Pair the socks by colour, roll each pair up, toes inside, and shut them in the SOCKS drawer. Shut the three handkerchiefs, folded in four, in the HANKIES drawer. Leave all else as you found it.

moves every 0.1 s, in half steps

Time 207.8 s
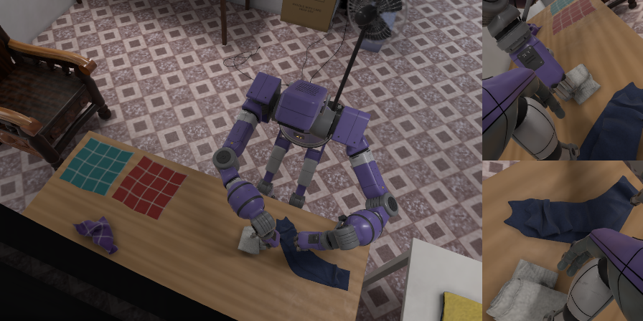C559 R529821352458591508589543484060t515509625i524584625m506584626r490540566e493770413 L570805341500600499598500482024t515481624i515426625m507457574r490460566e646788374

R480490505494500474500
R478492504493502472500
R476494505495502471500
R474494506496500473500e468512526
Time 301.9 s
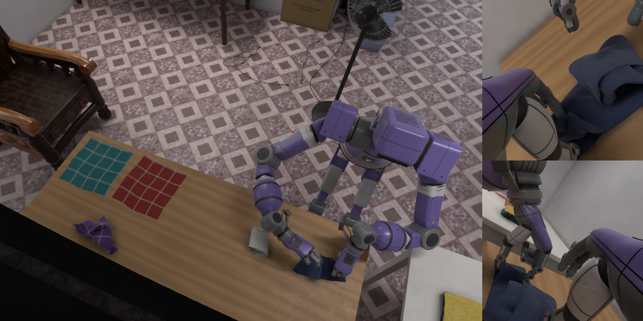C559 R578822333540585465565447446058t515510625i523583625m507583625r490540566e538797433 L609840328500600500550500586022t515479624i515427625m507457574r490460566e694814354

Lt500496500i500505500
hold
Lt500497500i500505500
Lt500497500i500505500
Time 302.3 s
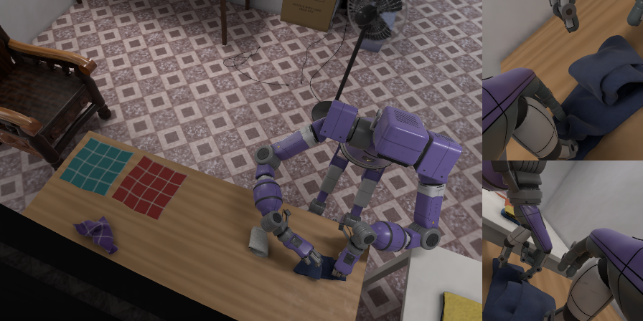C559 R578822333540585465565447446058t515510625i523583625m507583625r490540566e538797433 L609840328500600500550500586016t515476624i515431625m507457574r490460566e694814354

Lt500497500i500505500
Lt499497500i500505500
Lt499496500i500506500
Li501506500
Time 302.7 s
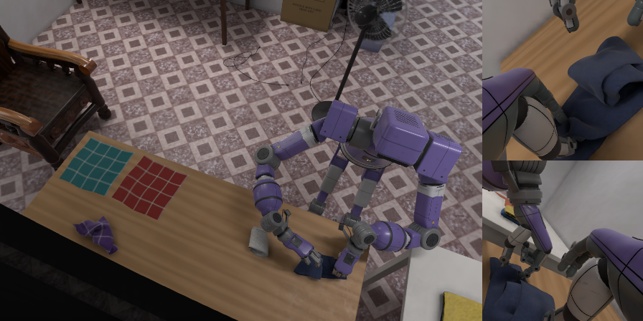C559 R578822333540585465565447446058t515510625i523583625m507583625r490540566e538797433 L609840328500600500550500586010t515472624i515436626m507457574r490460566e694814354

Lt500496500i501506500
Lt500496500i501507500
Lt500496500i500507499
Lt500496500i501507499
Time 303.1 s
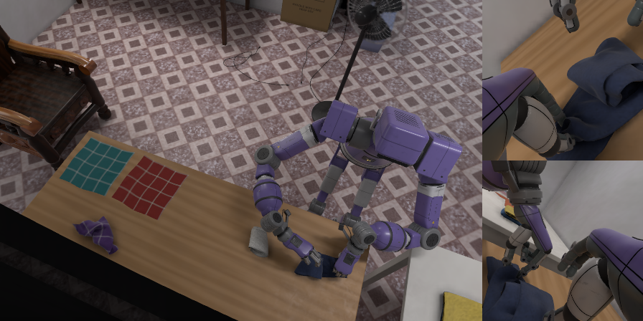C559 R578822333540585465565447446058t515510625i523583625m507583625r490540566e538797433 L609840328500600500550500586002t515467624i516443626m507457574r490460566e694814354

Lt500496500i501507499
Lt500495500
Lt500495500i501506499
Lt500493499i501506498
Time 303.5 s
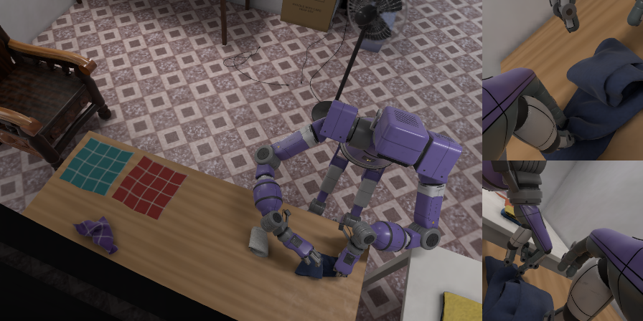C559 R578822333540585465565447446058t515510625i523583625m507583625r490540566e538797433 L609840328500600500550500586000t515465625i516447626m507457574r490460566e694814354

Lt500492499i500502499
Lt501493498i501505498
Lt501484495i502513495m500500498r500500498
Lt502478492i504519492m500500497r500500497
Lt502476492i504520492m500500497r500500497
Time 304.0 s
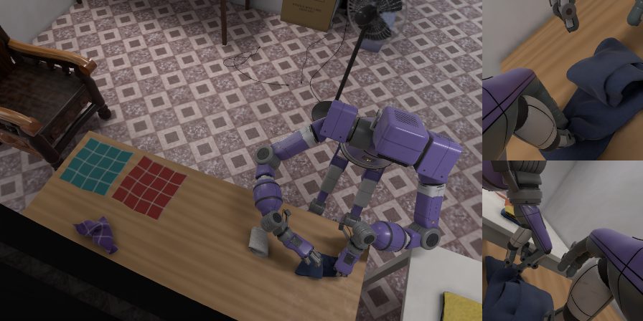C559 R578822333540585465565447446058t515510625i523583625m507583625r490540566e538797433 L609840328500600500550500586000t515465626i517449625m507457572r490460564e693814354

Lm500500497r500500497
Lm500500497r500500497
Lm500500497r500500497
Lm500500497r500500497
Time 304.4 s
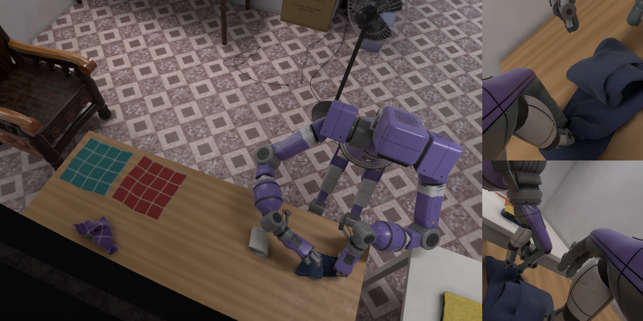C559 R578822333540585465565447446058t515510625i523583625m507583625r490540566e538797433 L609840328500600500550500586000t515464626i517449626m507457568r490460560e693814354

Lm500500497r500499497
Lm500500497
Lm500500497r500499498
L502500499m500499498r500499498
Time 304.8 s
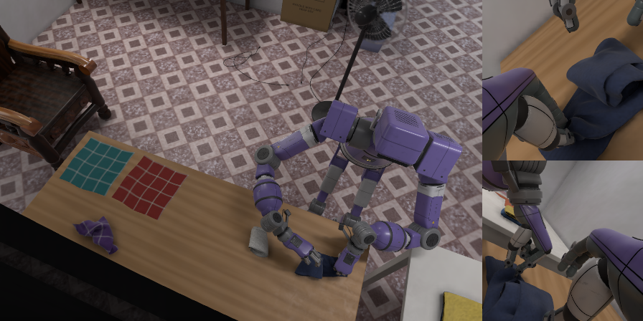C559 R578822333540585465565447446058t515510625i523583625m507583625r490540566e538797433 L609840328500600500550500586000t515464626i517449626m507456564r490459557e693814354

L505496497
L511494495m500499499r500499499
L517494494
L521496492r500499500
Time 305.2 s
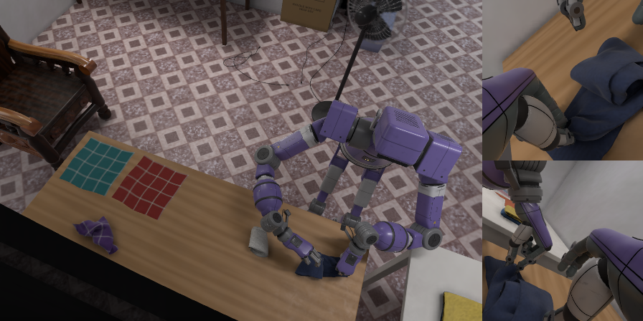C559 R578822333541585465565447446058t515510625i523583625m507583625r490540566e538797433 L611839327500600500551500586000t515464626i517449626m507455563r490457556e696813354

L523500492
L521502492
L515504495
L507502497
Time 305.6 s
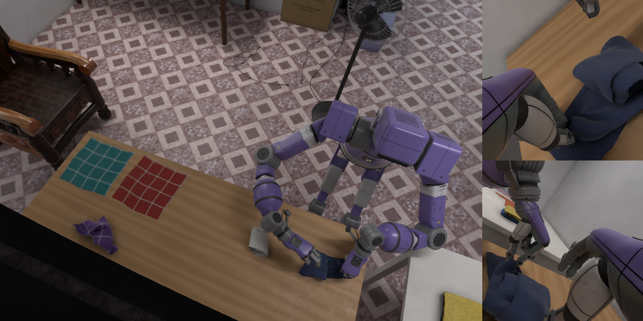C559 R578822333540585465565447446058t515510625i523583625m507583625r490540566e538797433 L615839326500600500550500586000t515464626i517449626m507455563r490457556e700813354

L504502498
hold
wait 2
Lt502480493i503517493m500500501r500500501
Lt501492497i501504498m500501505r500502504
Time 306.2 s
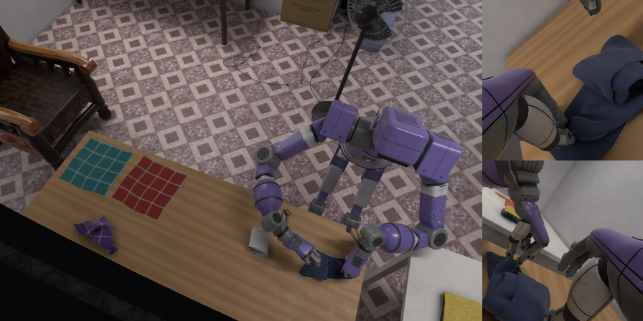C559 R578822333540585465565447446058t515510625i523583625m507583625r490540566e538797433 L616840325500600500550500586000t515464626i517448626m507455563r490457556e700813354

Lt500506499i498486501m500501509r500503507
Lt499512499i497482500m499499507r500501506
Lt500513500i498484499m500500506r500501506
Lt500507500m500500502
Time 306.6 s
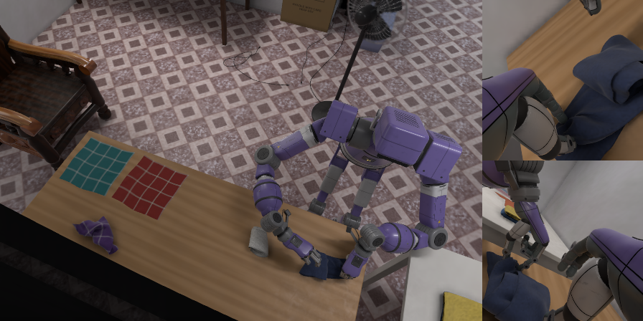C559 R578822333540585465565447446058t515510625i523583625m507583625r490540566e538797433 L616840325500600500550500586014t515473624i515432626m506455572r490459564e700813354

Li500498499m500500502
Li500501500m500500501
L500498500
hold
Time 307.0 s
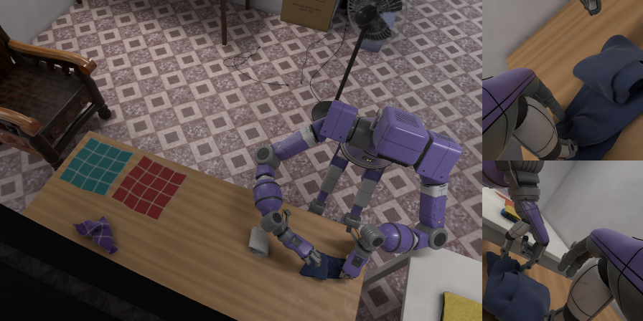C559 R578822333540585465565447446058t515510625i523583625m507583625r490540566e538797433 L616839325500600500550500586017t515476624i515430625m507456574r490460566e700813354

hold
hold
hold
L502500499
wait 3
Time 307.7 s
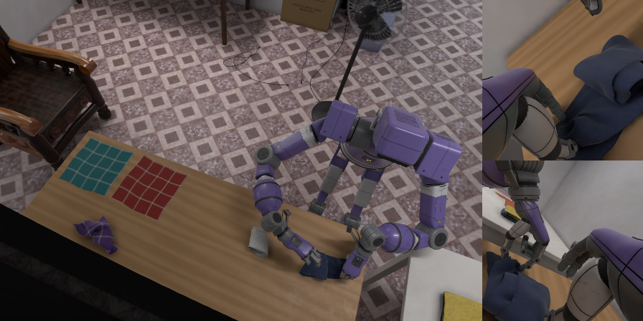C559 R578822333540585465565447446058t515510625i523583625m507583625r490540566e538797433 L616839325500600500550500586017t515476624i515431625m507456574r490460566e701813354

L500482500
L502464499
L503450496500502500500
L507446497500506500500
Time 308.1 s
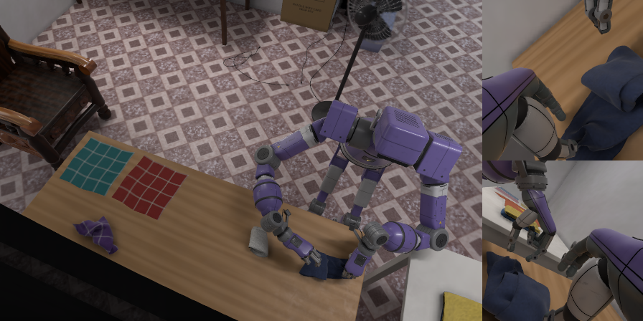C559 R578822333540585465565447446058t515510625i523583625m507583625r490540566e538797433 L616831325500600500552500586017t515476624i515431625m507456574r490460566e700811352

L516450492500516500500e518472478
L524460489502526499500
L533464485503530501500
L541470483501530502500
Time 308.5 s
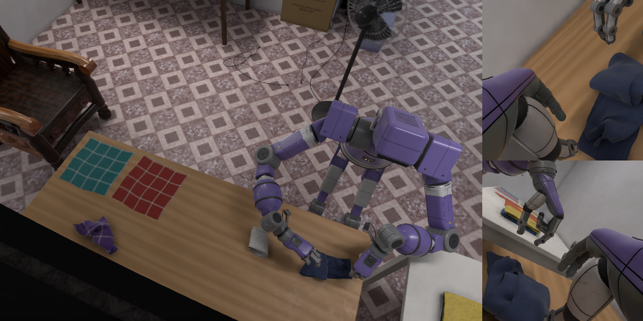C559 R578822333541585465565447446058t515510625i523583625m507583625r490540566e538797433 L622822322500600500567500574017t515476624i515431625m507456574r490460566e706805348

L546472480500532500500
L548476480502530499500
L550480479502530499500
L548482480500530500500
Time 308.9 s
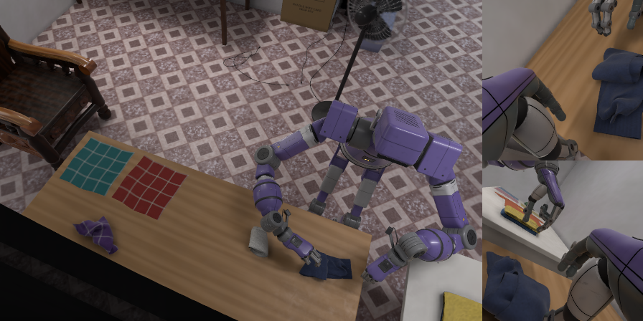C559 R578822333541585465565447446058t515510625i523583625m507583625r490540566e538797433 L633817318500600500583500556017t515476624i515431625m507456574r490460566e719798348

L543482480500530500500
L543482480500532500500
L542482480501532502500
L542482480503530501500
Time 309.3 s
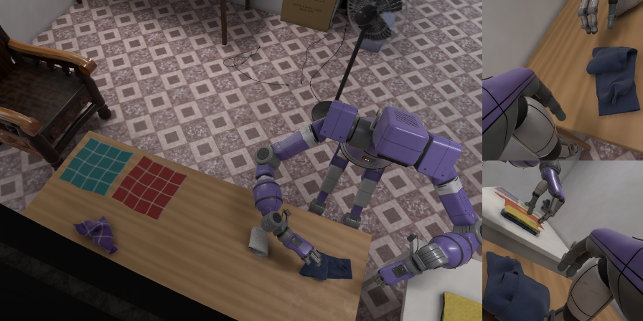C559 R578822333541585465565447446058t515510625i523583625m507583625r490540566e538797433 L642813314500600500594500535017t515476624i515431625m507456574r490460566e727793349

L541484479502528499500
L541484479499530498500
L542486480500530500500
L540488481500530500500
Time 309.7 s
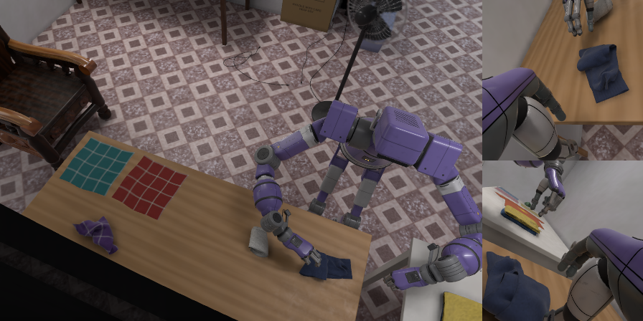C559 R578822333541585465565447446058t515510625i523583625m507583625r490540566e538797433 L651810309500600501599500513017t515476624i515431625m507456574r490460566e731789349

L542488480500532500500
L540488481500530500500
L538490482500528500500
L534494484500524500500
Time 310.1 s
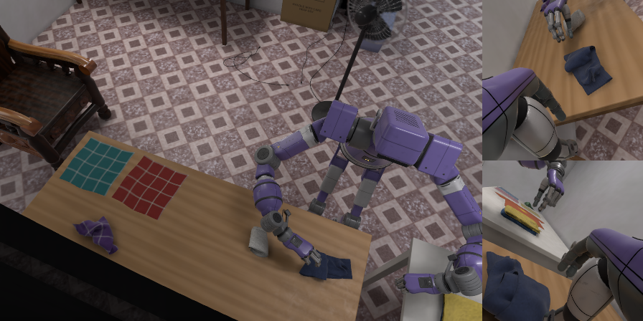C559 R578822333540585465565447446058t515510625i523583625m507583625r490540566e538797433 L660807305499600500600501491017t515476624i515431625m507456574r490460566e731786348

L527496487499520498500
L518498491501514497500
L509500496
L504500498500502500500
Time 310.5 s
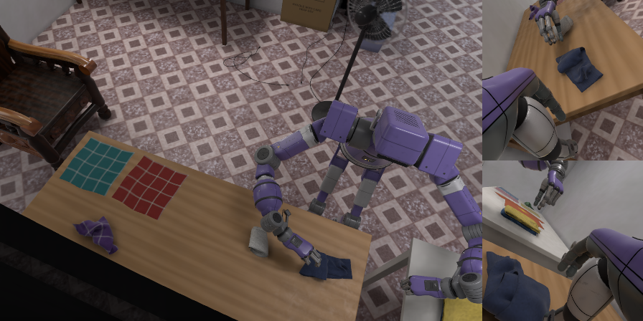C559 R578822333540585465565447446058t515510625i523583625m507583625r490540566e538797433 L663807304500600501598500482017t515476624i515431625m507456574r490460566e731785347

hold
hold
R504500500502498504500t500497500i500503500m500503500
R510500498505494506500t500492500i500508500m500508500
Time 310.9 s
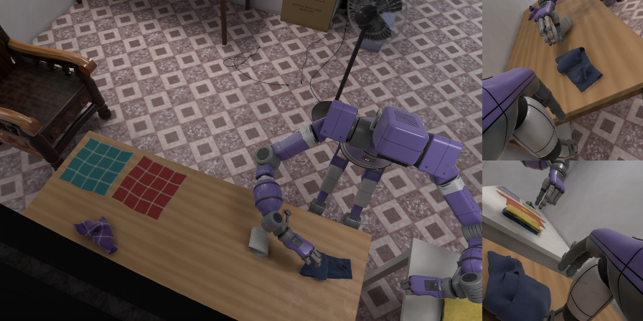C559 R578822333539586467566449446061t515509625i523585625m507585625r490540566e538796433 L663807304500600501598500482017t515476624i515431625m507456574r490460566e731785347

R514500498507492510500t500487500i500513500m500513500
R518500496509490514500t500488500i500511500m500511500
R520500495512488516500
R520500495513488518500
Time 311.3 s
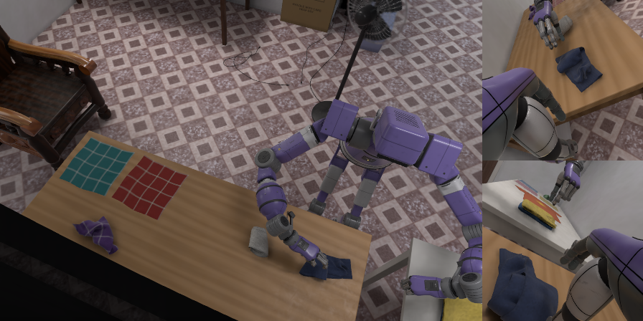C559 R582823332532592477576460448087t515495625i523597625m507597625r490540566e538793427 L663807304500600501598500482017t515476624i515431625m507456574r490460566e731785347

R522502494513488518500e502474462
R522504494513488518500
R520506495511488519500
R520508495511488519500
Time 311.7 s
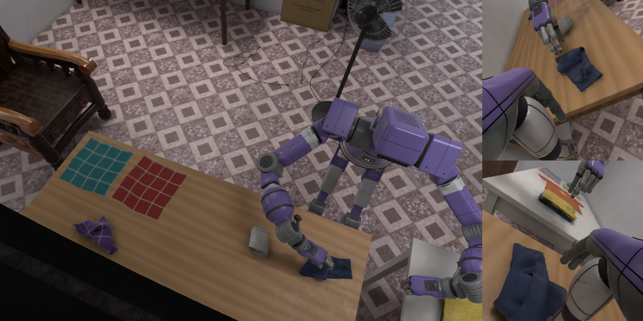C559 R586824331520597488585476453087t515495625i523598625m507597625r490540566e539788418 L663807304500600500598500482017t515476624i515431625m507456574r490460566e731785347

R519524493512488521500
R517542494511490519500
R514554496509492514500
R505556497503496507500
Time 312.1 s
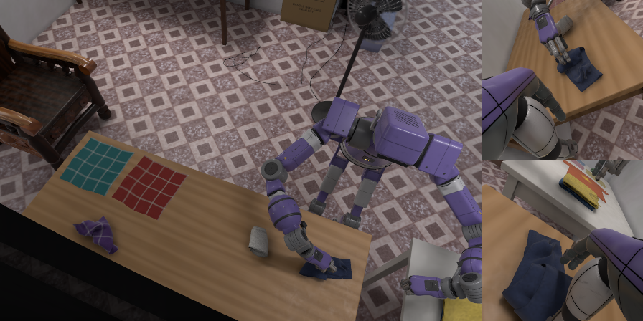C559 R589834331509600496590490458087t515495625i523598625m507597625r490540566e543788411 L663807304500600501598500482017t515476624i515431625m507456574r490460566e731785347

R502548499
R500534500
R500518500
hold
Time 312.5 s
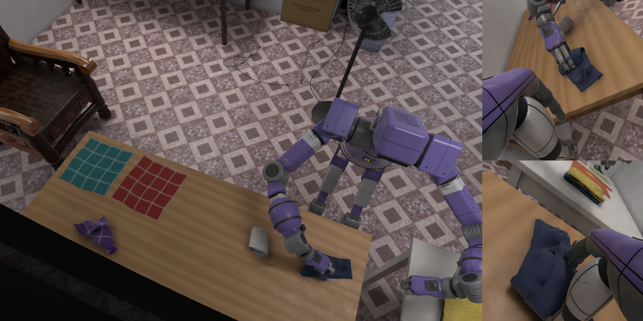C559 R589840330508600496590491457087t515495625i523598625m507597625r490540566e545791411 L663807304500600501598500482017t515476624i515431625m507456574r490460566e731785347

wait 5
R498500501t500504500i500495500m500495500
R495500503t500510500i500489500m500489500
R495500503t500510500i500489500m500488500
R495500503t500509500i500489500m500488500
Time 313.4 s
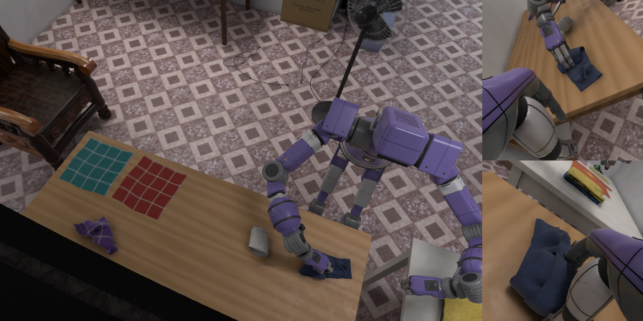C559 R588840331508600496590491458066t515505625i523586626m507586625r490540566e545791411 L663807304500600501598500482017t515476624i515431625m507456574r490460566e731785347

R495500503t500509500i500489500m500488500
R495500503t500509500i500489500m500490500
R495500503t500508500i500495500
R495500504t500498500i500499500m500499500
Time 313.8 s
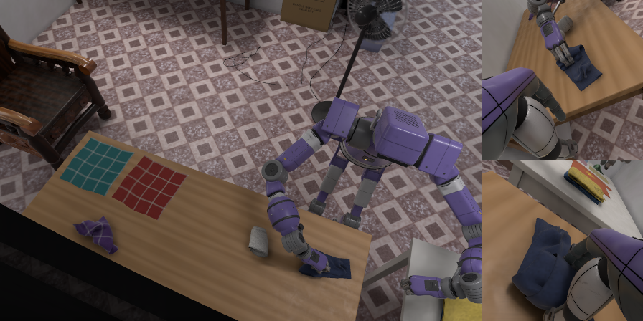C559 R587840331508600496590491457046t515514625i523576626m507575626r490540566e544791412 L663807304500600501598500482017t515476624i515431625m507456574r490460566e731785347

R495500504t500503499i500496499m500496499r500500499
R495500503t500508499i500493499m500494499r500500497
R495500503t501511498i500493499m499493498
R495500503t501510499i500494500m499493499r500500497e494490501
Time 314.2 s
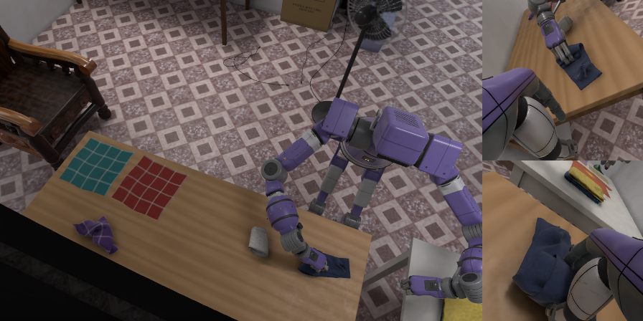C559 R586840332508600496590491457033t516521624i523570625m506569624r490540563e544791413 L663807304500600501598500482017t515476624i515431625m507456574r490460566e731785347

R495500503t500506499i500495499m500494499r500500497e494490501
R495498503t500502500i500497500m500496500e498498501
R495500503i500498500r500500497
R495500503t500499501m500499501r500501498
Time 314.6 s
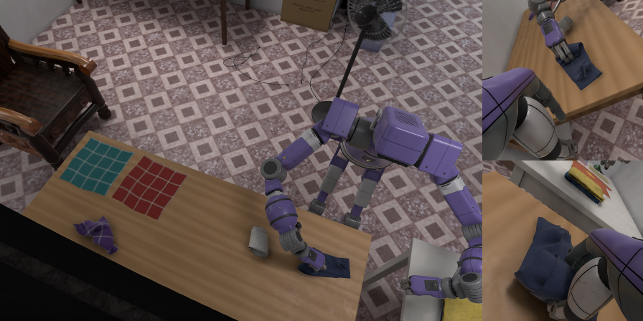C559 R585840333508600496590491458026t516524623i523566625m506565624r490541560e543790413 L663807304500600501598500482017t515476624i515431625m507456574r490460566e731785347

Rt499499501r500501499
Ri500499500r500500502
Ri500498500m500498500
Rr500500503
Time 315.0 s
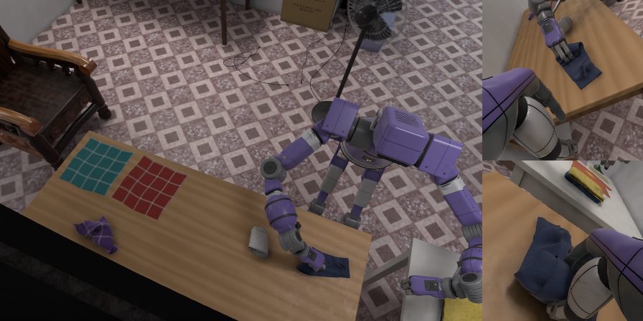C559 R584840333508600496590491457026t515523624i523565625m506564625r490541561e543790414 L663807304500600501598500482017t515476624i515431625m507456574r490460566e731785347

hold
Rr500500502
Rt500502499i500498500m500498500
Rt501507499i500496500m500496499
Rt501511498i500494499m500494498r500500497
Rt501510498
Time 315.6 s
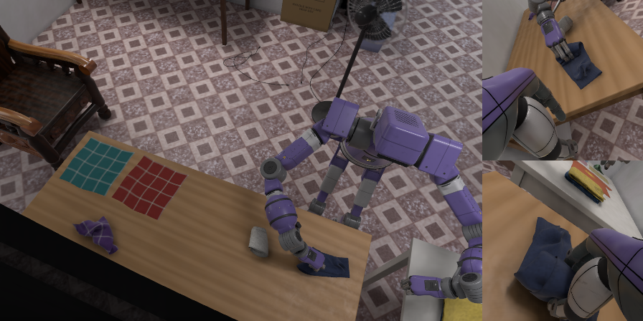C559 R584840333508600496590491457018t516528624i523561625m506561624r490541563e543790414 L663807304500600501598500482017t515476624i515431625m507456574r490460566e731785347

Rt500508498i499495499m500495499
Rr500501497
R500500500t500506499i499496499m500496499
Ri500496499m500496499r500501497
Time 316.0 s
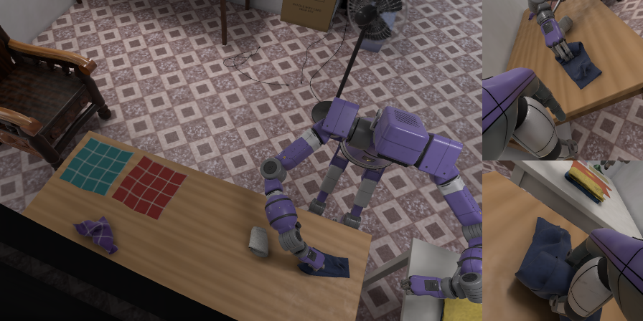C559 R584840333508600496590491457012t516531623i523558624m506558624r490542558e543790414 L663807304500600501598500482017t515476624i515431625m507456574r490460566e731785347

Rt500507499i500496499m500496499
R500498500i500495499m500495499r500501498
Rt500507498
Rt500508498i499495499m499494498
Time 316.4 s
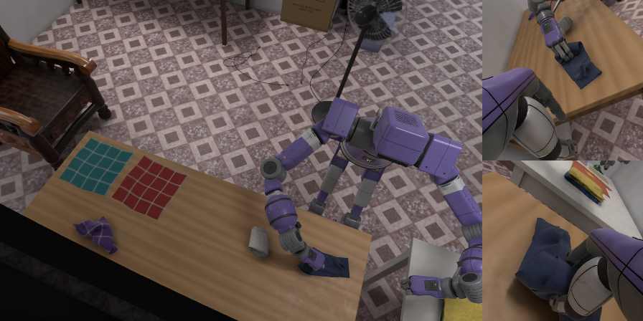C559 R584839333508600496590491457010t516532623i523557625m506557625r490543556e543790414 L663807304500600501598500482017t515476624i515431625m507456574r490460566e731785347

Ri499495499
hold
hold
Rt501509498
Ri499495498m500494498
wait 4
R502498499503498505500
R502496499505498511500i499495499
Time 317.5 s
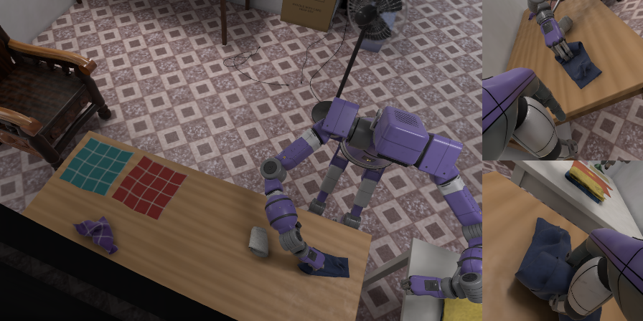C559 R584839333507600497590493458010t516531624i523556625m506556625r490543556e543790413 L663807304500600501598500482017t515476624i515431625m507456574r490460566e731785347

R504492498508498516500
R505490497509496520500t500510498
R509490496511496524500i499494498m500494498
R509490496513496527500t500511497
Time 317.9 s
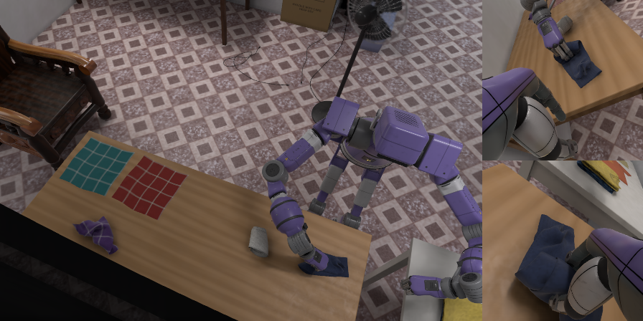C559 R585837333492600504591509460010t516531624i523556625m506556625r490543556e544786407 L663807304500600501598500482017t515476624i515431625m507456574r490460566e731785347

R510490498512494530500m500493498
R510492498512494530500t501512497i499494498
R512494497511494528500
R512494497509492529500
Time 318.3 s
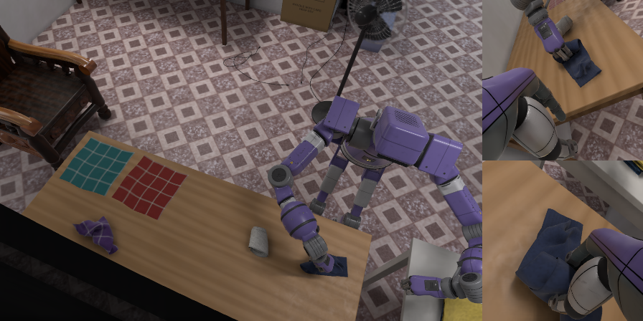C559 R586836332471595512588532466009t516531624i523555625m507555625r490543556e549780399 L663807304500600501598500482017t515476624i515431625m507456574r490460566e731785347

R514494496509492529500i499494498
R514496498509492529500t500513496m499494497
R516498497509492529500e535476461
R516498497508492527500
